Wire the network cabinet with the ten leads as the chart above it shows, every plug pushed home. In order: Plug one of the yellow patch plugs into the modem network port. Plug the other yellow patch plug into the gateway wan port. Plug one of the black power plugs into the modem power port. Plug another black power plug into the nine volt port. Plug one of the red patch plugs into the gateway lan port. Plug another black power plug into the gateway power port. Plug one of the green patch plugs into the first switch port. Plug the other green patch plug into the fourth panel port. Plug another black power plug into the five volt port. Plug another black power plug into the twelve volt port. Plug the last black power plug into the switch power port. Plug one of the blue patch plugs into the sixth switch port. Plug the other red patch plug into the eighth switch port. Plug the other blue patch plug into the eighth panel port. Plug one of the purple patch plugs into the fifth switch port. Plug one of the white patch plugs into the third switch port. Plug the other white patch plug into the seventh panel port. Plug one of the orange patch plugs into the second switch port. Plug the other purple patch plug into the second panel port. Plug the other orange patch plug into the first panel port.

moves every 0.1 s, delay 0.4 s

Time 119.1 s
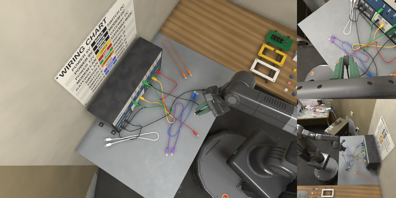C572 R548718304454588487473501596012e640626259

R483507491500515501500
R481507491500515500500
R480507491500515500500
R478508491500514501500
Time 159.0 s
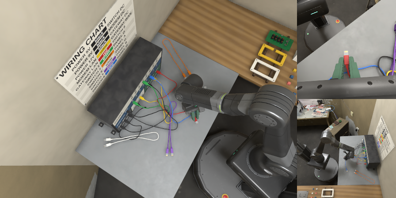C572 R559767312514585450404499472012e592647295

R498492527500530500500
R496491532500530500500
R495491531500531500500
R495491526501531500500
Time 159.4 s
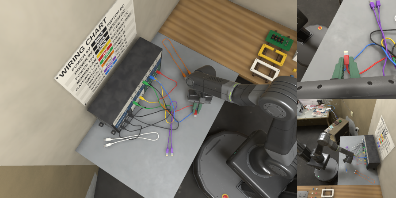C572 R559765320490585449402500519012e600644299

R494491522501531500500
R494492520501531500500
R493492519500531500500
R492492519500531500500
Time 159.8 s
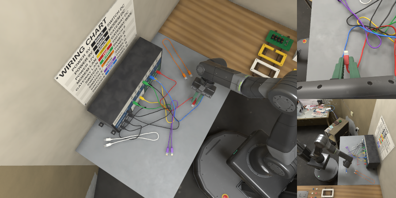C572 R557762333468585459421500561012e607642301

R490491520501531500500
R487489520501531500500
R479485523500529500500
R472482527500527501500
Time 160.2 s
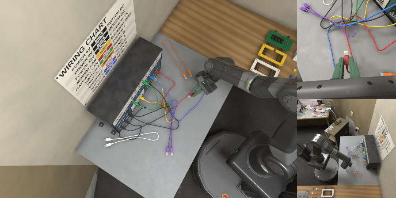C572 R554759342453586477457500590012e611639298

R467482525500527501500
R466482521500529501500
R466482517501528501500
R466483514501526501500
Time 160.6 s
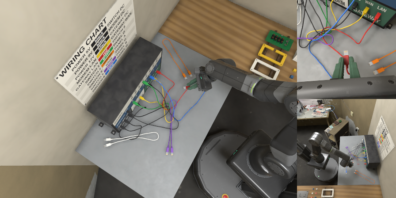C572 R545752354448586502505500600012e610638294

R468487513500519501500
R471493512500511501500
R476502512
R480510511
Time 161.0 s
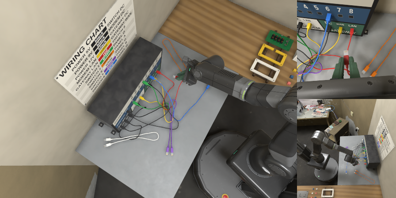C572 R532746361452585520539500592012e604639290

R485510510
R488505507
R493501504
hold
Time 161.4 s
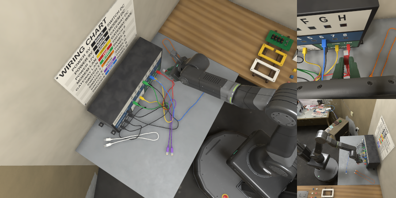C572 R520745367455585527552501585012e596644293

hold
hold
R500497501500501500500
R499495502501502501500
